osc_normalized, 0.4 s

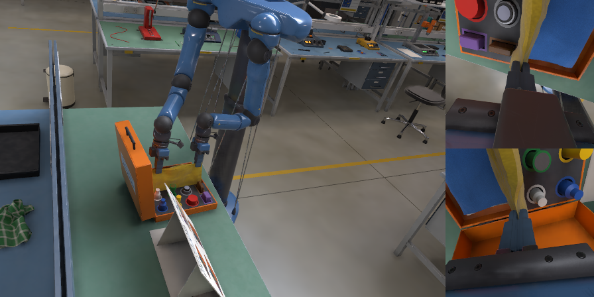R 546 188 952, 11 13 -99, 26 95 15, 2. L 356 239 952, 11 13 -99, -25 -96 -15, 2. Base. Camera 1311 1186 1978, -63 -54 -56, -73 66 18

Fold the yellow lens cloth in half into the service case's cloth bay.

[0.000, -0.003, -0.017, 0.000, 0.000, 0.000, 0.97, 0.001, -0.004, -0.016, 0.000, 0.000, 0.000, 1.00, 0.000, 0.000, 0.000]
